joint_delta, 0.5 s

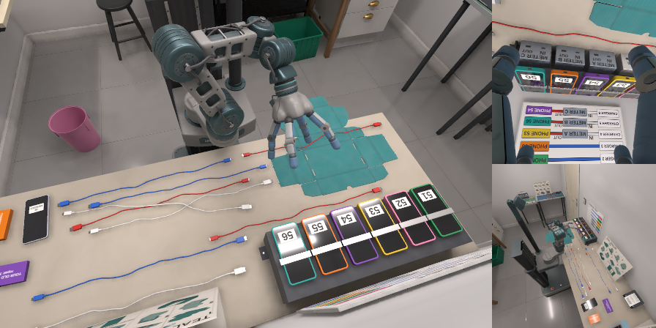R joints -14 -90 -29 137 77 44 -21, 442 217 1058, 70 12 -71, 37 78 50, 160, tips 0 -93 158, 93 0 158, 0 93 158, -93 0 158. Torso joints 520. Base. Camera 779 -64 1668, -47 17 -86, 29 96 2

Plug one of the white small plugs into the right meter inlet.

R678319571459481496560482t500514500i487500500m500487500r513500500 B500500500
